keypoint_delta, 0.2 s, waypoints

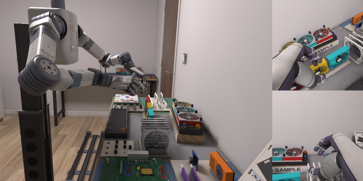R 11 231 974, 63 68 37, 76 -48 -43, 41, tips 15 18 125, 24 76 126, 6 72 125, -10 40 66, -22 39 60. L 24 262 1197, -3 92 -39, -98 4 17, 28, tips 15 -25 124, 24 -68 125, 7 -68 125, -10 -40 66, -21 -39 60. Base. Camera 1299, 1 22 97, 100 -3 0

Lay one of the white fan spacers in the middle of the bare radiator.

R518501496496500494472516523t500510500i500488500m500492500r500500500l500500500 L513493493499485468509485475t500500500m500499500r500500499l500500500 B500500500
